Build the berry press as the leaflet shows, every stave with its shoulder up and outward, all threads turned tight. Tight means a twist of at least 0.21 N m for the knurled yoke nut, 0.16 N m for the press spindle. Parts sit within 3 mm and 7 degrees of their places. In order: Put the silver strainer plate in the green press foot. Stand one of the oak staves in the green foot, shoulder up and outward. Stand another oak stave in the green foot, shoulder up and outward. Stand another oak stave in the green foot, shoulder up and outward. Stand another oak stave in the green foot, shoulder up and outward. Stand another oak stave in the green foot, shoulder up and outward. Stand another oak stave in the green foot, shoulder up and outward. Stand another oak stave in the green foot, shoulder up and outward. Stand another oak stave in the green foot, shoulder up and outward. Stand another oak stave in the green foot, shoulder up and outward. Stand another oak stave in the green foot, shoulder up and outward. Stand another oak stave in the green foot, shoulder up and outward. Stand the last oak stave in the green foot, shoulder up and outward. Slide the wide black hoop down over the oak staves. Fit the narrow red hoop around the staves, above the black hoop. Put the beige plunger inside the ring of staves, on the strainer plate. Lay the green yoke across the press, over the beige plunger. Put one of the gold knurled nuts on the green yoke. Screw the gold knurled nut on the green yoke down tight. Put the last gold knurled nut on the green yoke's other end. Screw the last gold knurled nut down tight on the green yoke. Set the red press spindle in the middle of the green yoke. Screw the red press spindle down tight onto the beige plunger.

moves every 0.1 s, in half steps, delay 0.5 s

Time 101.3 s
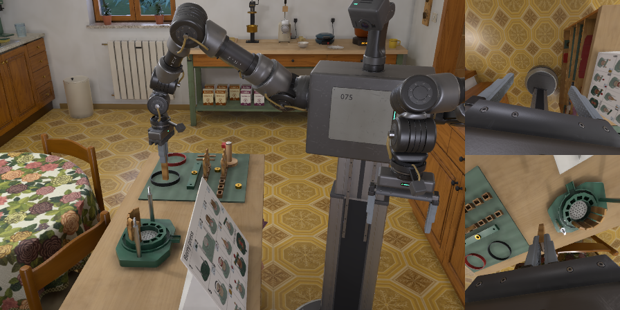C525 R437669602500600500475500403008e470549580 L591641457500600500406500533110e650564471

R467538454500472500500e472532517
R480568472500484500500e464548516
R491590490
R499598501
R503596503
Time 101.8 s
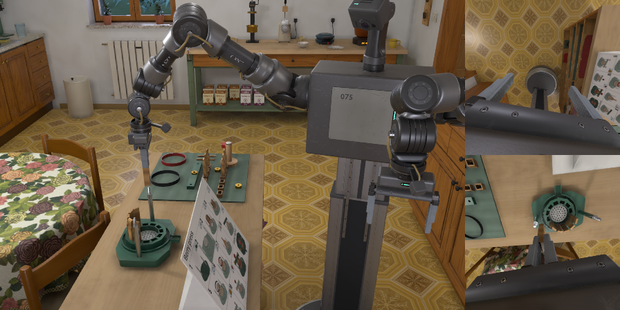C525 R424666584500600500510500401008e471549577 L591641457500600500406500533110e650564471

R501578501
R501562501
R501542499
R503526500e493522493
R501512501
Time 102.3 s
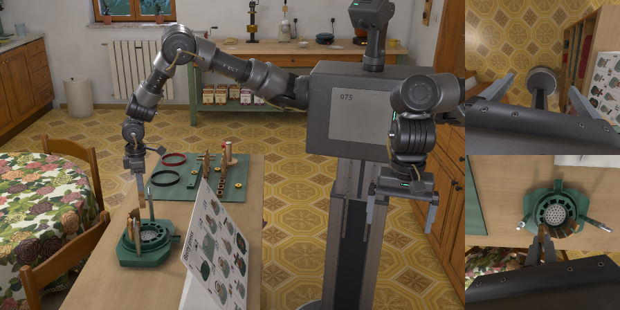C525 R421689579501600500520500402008e459566580 L591641457500600500406500533110e650564471

R500504500
hold
hold
hold
R500504500
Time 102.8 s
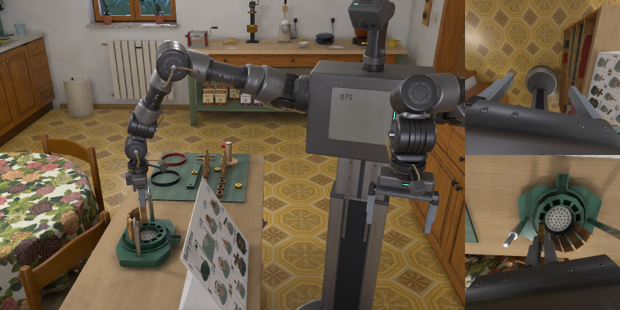C525 R421700580500600500520500402008e456575579 L591641457500600500406500533110e650564471

R500508500
R501510501
R503510500e497506508
R501508499e495506515
R500508500e495506515
Re496504511
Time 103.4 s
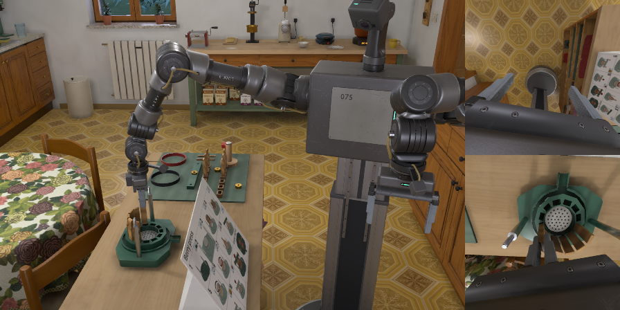C525 R421700579500600500520500402008e456576579 L591641457500600500406500533110e650564471

hold
hold
hold
R500506500
R500514500
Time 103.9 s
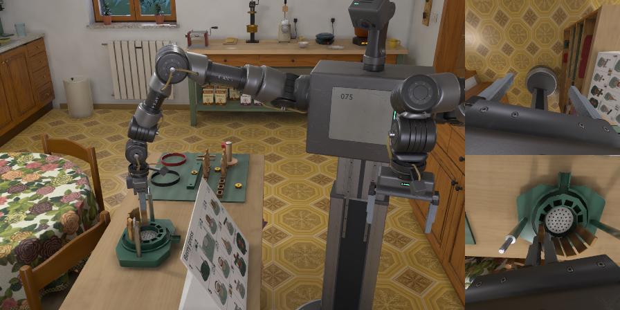C525 R421703580500600500520500402008e454578582 L591641457500600500406500533110e650564471

R500520500
R500520500500500500510e494516511
R500512500500500500509
hold
hold
R501496501
